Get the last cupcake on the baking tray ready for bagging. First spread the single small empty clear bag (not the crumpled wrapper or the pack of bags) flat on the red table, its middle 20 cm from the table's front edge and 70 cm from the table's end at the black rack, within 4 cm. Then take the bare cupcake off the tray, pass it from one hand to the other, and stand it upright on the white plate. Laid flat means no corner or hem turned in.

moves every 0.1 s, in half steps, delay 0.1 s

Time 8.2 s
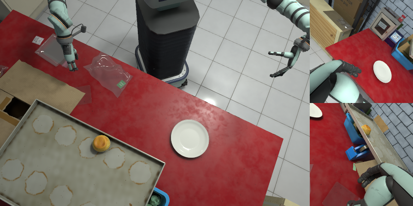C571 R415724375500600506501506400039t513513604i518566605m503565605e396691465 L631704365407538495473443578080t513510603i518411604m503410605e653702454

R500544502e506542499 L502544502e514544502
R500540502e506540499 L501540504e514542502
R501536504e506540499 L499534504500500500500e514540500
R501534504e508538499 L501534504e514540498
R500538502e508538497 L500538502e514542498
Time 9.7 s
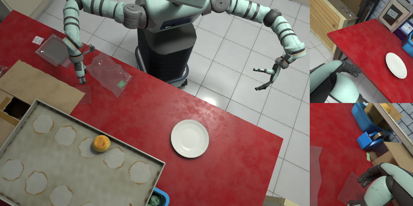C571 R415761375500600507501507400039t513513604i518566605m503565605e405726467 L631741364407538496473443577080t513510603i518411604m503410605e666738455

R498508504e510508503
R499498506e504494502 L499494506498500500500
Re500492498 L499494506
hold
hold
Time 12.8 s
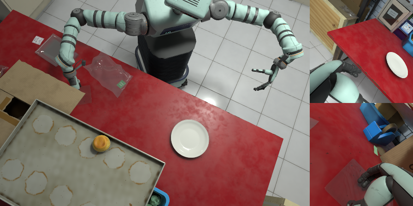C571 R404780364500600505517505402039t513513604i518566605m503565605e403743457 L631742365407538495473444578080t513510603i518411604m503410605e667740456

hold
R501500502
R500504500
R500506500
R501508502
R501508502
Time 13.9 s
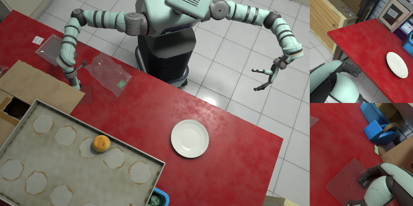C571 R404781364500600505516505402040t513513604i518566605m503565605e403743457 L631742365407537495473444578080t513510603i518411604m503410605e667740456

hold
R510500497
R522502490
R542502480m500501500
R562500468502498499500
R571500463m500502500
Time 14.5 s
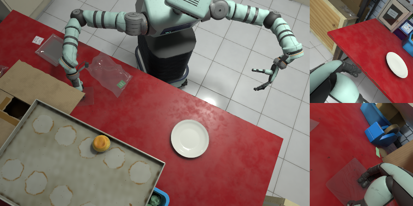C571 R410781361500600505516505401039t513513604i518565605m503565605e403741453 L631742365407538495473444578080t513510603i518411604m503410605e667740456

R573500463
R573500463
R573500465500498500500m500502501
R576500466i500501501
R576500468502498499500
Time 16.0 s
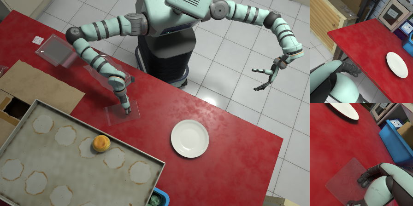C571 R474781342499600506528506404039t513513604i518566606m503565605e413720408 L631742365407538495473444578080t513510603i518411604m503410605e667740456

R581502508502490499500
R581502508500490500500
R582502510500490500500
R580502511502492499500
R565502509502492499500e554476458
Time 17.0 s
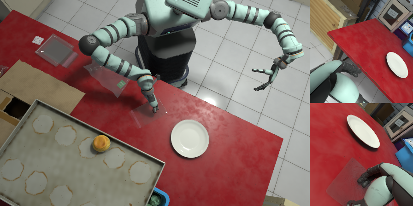C571 R505781344498600506538506408040t513513604i518565605m503566605e432707390 L631742365407537495473444578080t513510603i518411604m503410605e667740456

hold
hold
hold
R499474502500498500500t500498501i500503500m500502501
R494444500t500492501i500510500m500509501
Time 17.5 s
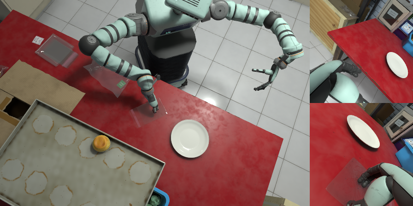C571 R505779344498600506539506408042t513513604i518567605m503567605e431707390 L631742365407537495473443578080t513510603i518411604m503410605e667740456

R482422488494492508500t500487500i500513500m500513500
R469410478487486514500t500484500i500515500m500515499
R461408472484484517500t500483498i500511500m500516499
R456410469481482520500i500507499
R455412467481482520500i500504499
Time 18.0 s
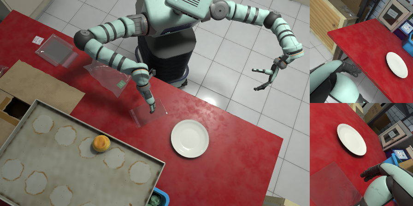C571 R496756337486599493550501413081t513492604i518587605m503588605e425707397 L631742365407537495473444578080t513510603i518411604m503410605e667740456

R455412467481482520500
R455412467481482522500i500503499
R455412467481482522500
R455414465481480520500
R452418462481480520500
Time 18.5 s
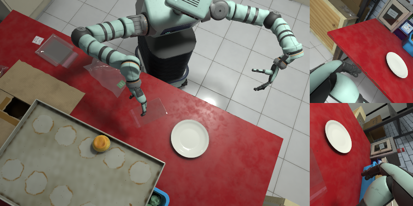C571 R484734328472592474563497423081t513489603i518589604m503590605e423707400 L631742365407537495473444578080t513510603i518411604m503410605e667740456

R448428455479482521500
R443440445479482521500
R438456434481482520500
R436470429483484519500
R435482425482484518500
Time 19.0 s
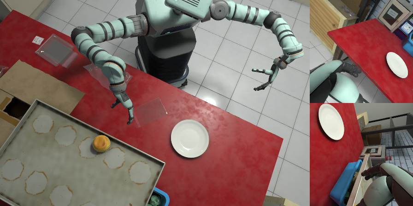C571 R467718309462579451578498437081t513489603i518589604m503590605e423706400 L631742365407537495473444578080t513510603i518411604m503410605e667740456

R437490424482486518500
R450494439485488515500e515500481
R465496458488492510500
R481498478
R495496495
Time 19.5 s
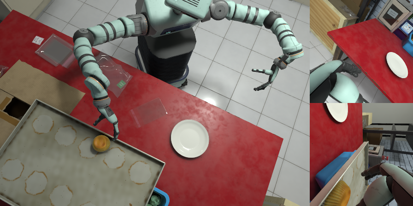C571 R454716294460569440583500445081t513489603i518589604m503590605e426706397 L631742365407538495473444578080t513510603i518411604m503410605e667740456

hold
hold
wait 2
R495510495
R490524488
R486536481
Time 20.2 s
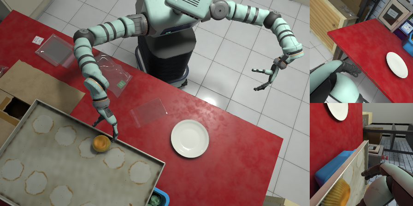C571 R454718293459568439583500445081t513489603i518589604m503590605e426706396 L631742365407538495473444578080t513510603i518411604m503410605e667740456

R483540478498500501500
R483538478
R484532480
R487522485
R493514491
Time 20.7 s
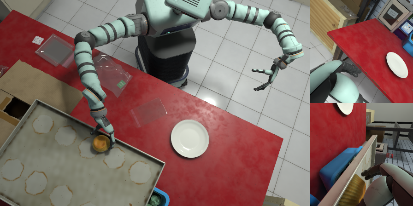C571 R449729286459568439583500444081t513489603i518589604m503590605e427708394 L631742365407538495473444578080t513510603i518411604m503410605e667740456

R497506497
hold
hold
R499496504
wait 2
Rt500511501i500495501m500494500
Rt500516501i500489501m500488500
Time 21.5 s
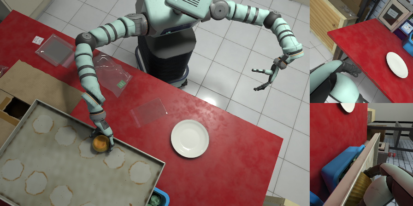C571 R449730285459568439583500445081t513490603i518589604m503590605e428708393 L631742365407538495473444578080t513510603i518411604m503410605e667740456

Rt500515501i500488500m500487500
Rt500513500i500489500m500488500
Rt500506500i500489500m500488500
Rt500505500i500494500m500495500
Ri500495500m500495500
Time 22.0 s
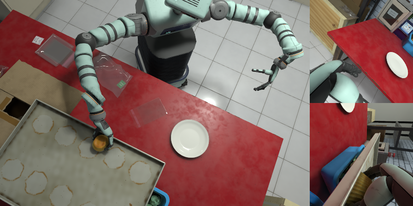C571 R449730285459568439583500445052t513507604i518571605m503571605e428708393 L631742365407538495473444578080t513510603i518411604m503410605e667740456

Rt500503500i499500500m500500499
Rm500499500
hold
Ri500499500m500499500
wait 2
R502476506 L479492493504498505500
R505454511 L456488483507498510500
R511438516501504496500 L437486476508498514500
R518430520502506491500 L427484471509496518500
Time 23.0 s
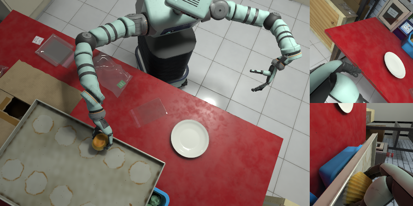C571 R449724286459568439583500444052t513507604i517572605m503572605e429706394 L624741362406533495475439576080t513510603i518411604m503410605e666740451

R534444524501510481500 L422482468510494520500
R544466525503514472500 L420482467512494520500
R546482524506516469500 L420482467512494520500
R548490524505516467500 L420482469512494520500
R548494524503516468500 L422482468510496520500
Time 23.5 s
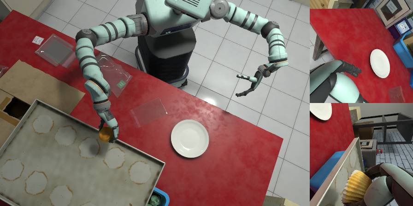C571 R460714292469578446574484434052t513507604i517572605m503572605e429703395 L602736353401516493484428567080t513510603i518411604m503410605e660742437

R547492526505514467500 L422482468510496520500
R547492526505514467500 L420482469512494520500
R546492524505516467500 L420482468512494520500
R546494524505516467500 L423482470512494520500
R548494524506516469500 L423484470512494520500
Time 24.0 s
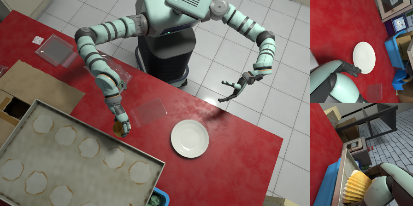C571 R474714298487587453555467423052t513507604i517572605m503572605e429702396 L580731343401498490496419558080t513510603i518411604m503410605e651742422

R548492524506516469500e507500494 L420484468510494520500
R546492524505514467500e505500495 L420482468510494520500
R546494524503514468500 L420482469512494520500
R547492526503516468500 L421482470512494520500
R549494526505516467500 L423482470510494520500
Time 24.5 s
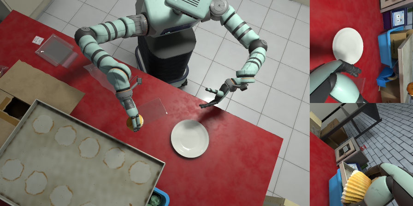C571 R487713304507590458532458415052t513507604i517572605m503572605e429702396 L558727333403481484509413548080t513510603i518411604m503410605e637742409

R549494526505516467500 L422482468510494520500
R549494526505516467500 L422482468512494521500
R546494524505514467500 L423482470512494521500
R546494524505514467500 L423482470512494520500
R546494524504516470500 L425482469511494518500
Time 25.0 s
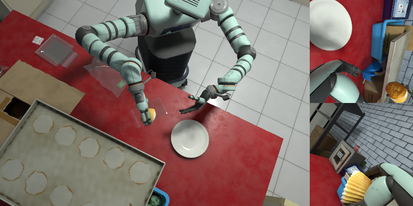C571 R501712310529587460505457410052t513507604i517572605m503572605e431699396 L536722323409465477524411539080t513510603i518411604m503410605e619741399

R538494523504512476500 L439484476509494516500
R528494517503508482500 L458488485506496513500
R515496510501504489500 L479494493
R505496505 L496496499501498502500
hold
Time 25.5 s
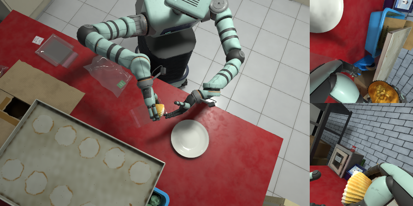C571 R509712313540582459490459409052t513507604i517572605m503572605e433698396 L523720318414457472533412534080t513510603i518411604m503410605e609740396

hold
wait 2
L504496505
hold
L504496505
R501496504500502500500
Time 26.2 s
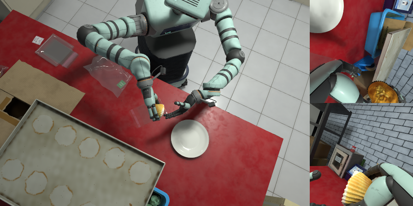C571 R509712313540582459490459409052t513507604i517572605m503572605e433698396 L523720318414457472533412534080t513510603i518411604m503410605e609740396

hold
hold
L489490499
L476482496
L463476494
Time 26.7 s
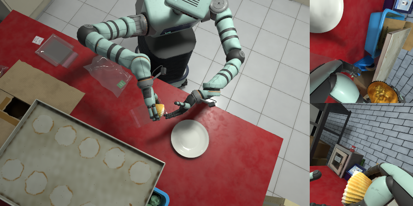C571 R509712313540582459489459409052t513507604i517572605m503572605e433697396 L522719317414457472533412535080t513510603i518411604m503410605e607739395

L458476491
L460476492
L467478493
L476484496
L484488501
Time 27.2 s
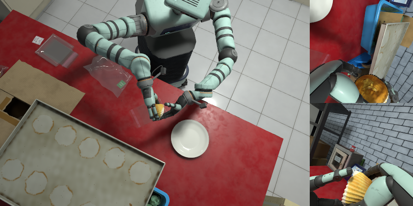C571 R508712313540582459489459409052t513507604i517572605m503572605e433697396 L512714314414457472533412534080t513510603i518411604m503410605e596734394

L492490502
hold
hold
hold
Lt500495501i500505501m500506500
Lt500489501i500511501m500511500
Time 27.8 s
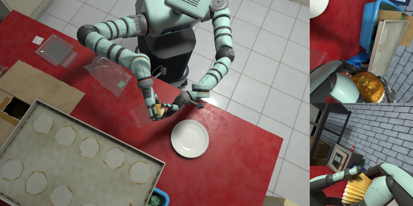C571 R509712313540582459489459409052t513507604i517572605m503572605e433697396 L509712314414457472533412535080t513510603i518411604m503411605e593733394

Lt500489501i500512501m500512500
Lt500488500i500511500m500512500
Lt500489500i500511500m500512500
Lt500499500i500500499m500501500
Lt500498500i500500499m500501500
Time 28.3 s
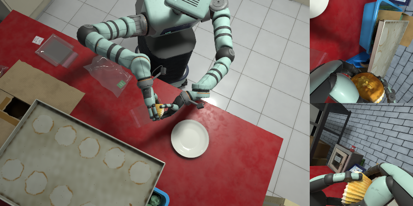C571 R508712313540582459489459409052t513507604i517572605m503572605e433697396 L509712314414457472533412535054t513495605i518428606m503428605e593733394

Li500501500
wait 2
Rt500502500 Li500501500
Rt500497501i500503501m500504501
Rt500489501i500509501m500512501 L503496503
Rt500484499i500515499m500516500
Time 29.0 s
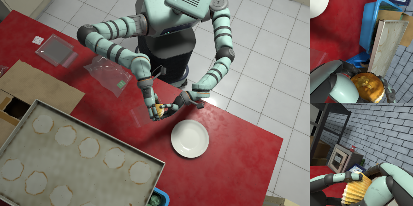C571 R508712313540582459489459409061t513502605i517576606m503576606e433697396 L510712314414457472533412535056t513495605i518427605m503426605e593733394

Rt500487498m500513499
Ri500507498
hold
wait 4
R501494504
R500492506 L505498505
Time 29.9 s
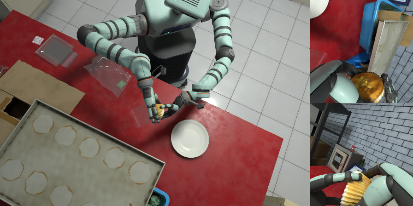C571 R508712313540582459489459409081t513490603i517587605m503589605e433697396 L510712313414457472533412535056t513495605i518427605m503427605e593733394

R493478512 L521502500
R483460521 L536506496499500498500
R467444530 L548514493497500488500
R450436537 L556522491494500479500
R436442537 L546526493490502474500
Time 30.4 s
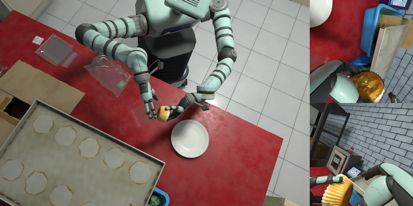C571 R503702318540582458489459409081t513490603i517587605m503589605e428699400 L518716311412462472527411536056t513495605i518427605m503427605e598734394

R428450533 L532524495489502468500
R426452531 L526524495490502465500
R428456531 L526522495488502466500
R443464525 L526522497489502468500
R459472518501500502500 L526524497491502467500
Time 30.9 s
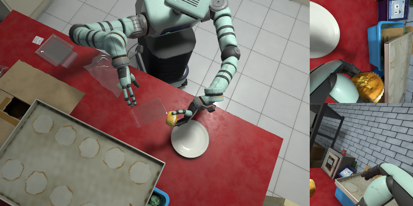C571 R483690326540582458489459409081t513490603i517587605m503589605e419707404 L526725309403488477501411545056t513495605i518427605m503427605e600730395

R480484512 L524522497488502466500
R495492505 L522522498488502466500
R501496504 L524524497488502466500
L524522495488502466500
L522522496491502467500
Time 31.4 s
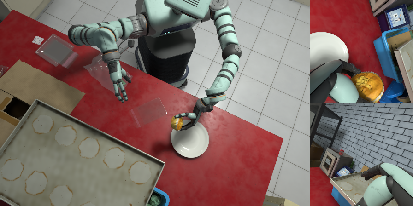C571 R479688328540582459489460409081t513490603i517587605m503589605e419708404 L533733307404517479474420554056t513495605i518427605m503427605e599727395

L522524498491500467500
L522524498488500466500
L522522498488502466500
L522522498488502466500
L522524498489502468500
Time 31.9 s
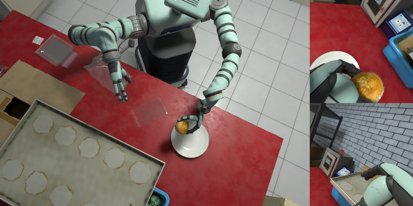C571 R479688328540582459489460409081t513490603i517587605m503589605e419708404 L539742305414545477452438562056t513495605i518427605m503427605e599725395

L522524498489502468500
L522524498488502466500
L520524498490502465500
L520524498491502467500
L520524498489502468500
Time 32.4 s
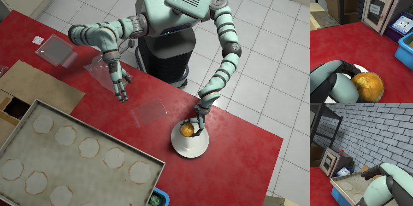C571 R479688328540582459489460409081t513490603i517587605m503589605e419708404 L545750303431567473437463569056t513495605i518427605m503427605e598725395

L520524498488502466500
L522526496488500466500e489500499
L520528496489502468500
L518540499490502472500
L516550499493500475500
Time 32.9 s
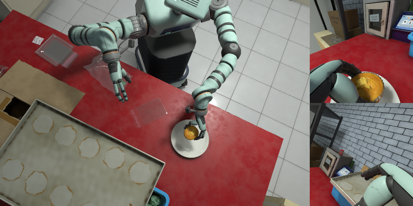C571 R479688328540582459489460409081t513490603i517587605m503589605e419708404 L551759300454582466432492572056t513495605i518427605m503427605e598726395

L511548501496500485500
L503536503
L502518506
L502502506
hold
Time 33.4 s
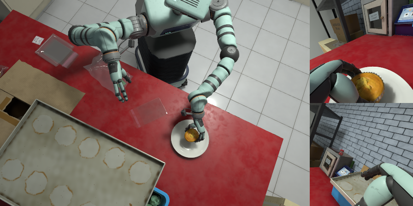C571 R479688328540582459489460409081t513490603i517587605m503589605e419708404 L553770300462585464431500573056t513495605i518427605m503427605e598730394

hold
hold
L501504504
L501514504
L501520504
L501522502
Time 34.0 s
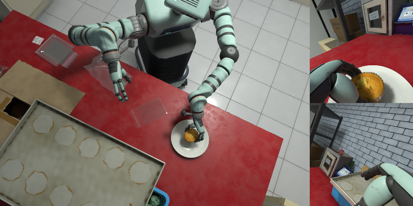C571 R479688328540582459489460409081t513490603i517587605m503589605e419708404 L553772300462585464431500573056t513495605i518427605m503427605e598732394

L501520502
L501514504
hold
hold
hold
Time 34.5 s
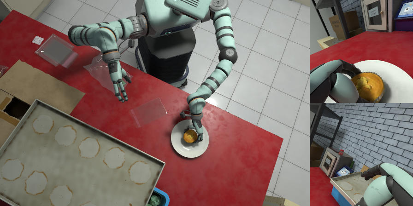C571 R479688328540582459489460409081t513490603i517587605m503589605e419708404 L553777300462585464431500573056t513495605i518427605m503427605e597734394

Lt500499500i500499500m500499500
Lt500506501i500493501m500493501
Lt500513499i500486500m500486500
Lt500514498i500487498m500486499
Li500492498m500491499
hold
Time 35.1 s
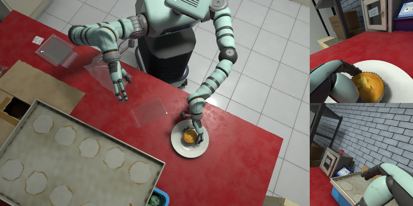C571 R479688328540582459489460409081t513490603i517587605m503589605e419708404 L553777300462585464431500573080t513509603i518413605m503412605e597734394

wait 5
L504496505
hold
hold
hold
L501494504
L504486507
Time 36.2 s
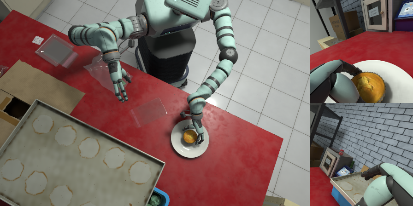C571 R479688328540582459489460409081t513490603i517587605m503589605e419708404 L553777300462585464431500573080t513511603i518413605m503411605e598734394

L512474513
L519460522e528474504
L523446529
L525434539
L526430547
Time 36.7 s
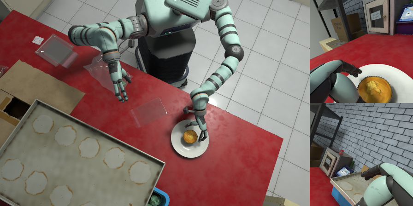C571 R479688328540582459489460409081t513490603i517587605m503589605e419708404 L557767305462585464431500572080t513511603i518412605m503411605e608726396

L523428554
L521428560
L516434558
L513448544e526466520
L508468529
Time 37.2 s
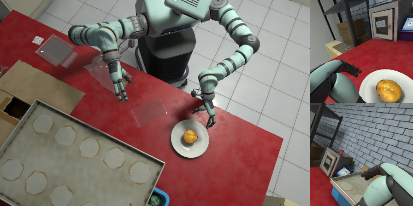C571 R479688328540582459489460409081t513490603i517587605m503589605e419708404 L563749319462585463431500573080t513511603i518412605m503411605e620714402

hold
hold
L501496502
hold
hold
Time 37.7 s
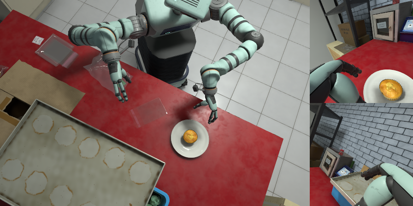C571 R479688328540582459489460409081t513490603i517587605m503589605e419708404 L563747321462585464431500573080t513511603i518412605m503411605e621713403

hold
hold
hold
hold
hold
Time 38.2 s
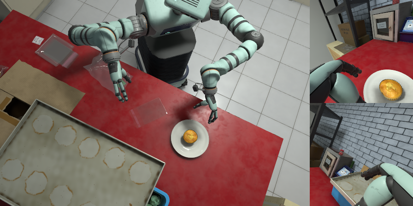C571 R479688328540582459489460409081t513490603i517587605m503589605e419708404 L563747321462585464431500573080t513511603i518412605m503411605e621713403

hold
hold
hold
hold
hold
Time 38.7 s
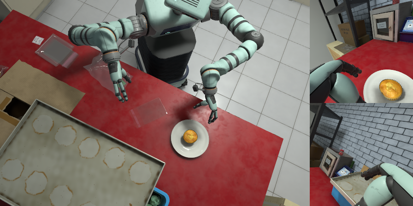C571 R479688328540582459489460409081t513490603i517587605m503589605e419708404 L563747321462585464431500573080t513511603i518412605m503411605e621713403

done
